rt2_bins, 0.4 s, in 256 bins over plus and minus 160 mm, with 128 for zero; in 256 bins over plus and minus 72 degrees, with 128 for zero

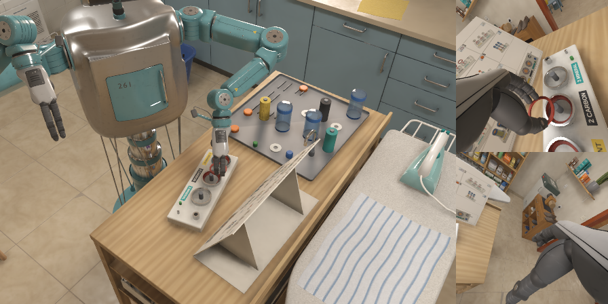R 442 -273 443, 0 0 -100, 100 0 0, 96, tips 15 -12 123, 21 106 124, 4 106 125. L 465 152 96, 0 -2 -100, -95 32 -1, 39, tips 16 -21 125, 24 -73 125, 6 -76 125. Base. Camera 1342 -221 1142, -63 29 -72, 43 90 0

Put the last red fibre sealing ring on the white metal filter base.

0 128 128 128 128 128 128 0 128 128 128 128 128 128 128 128 128 161 72 111 130 128 127 191 128 128 128 128 128 128 128 128 128 128 128 128
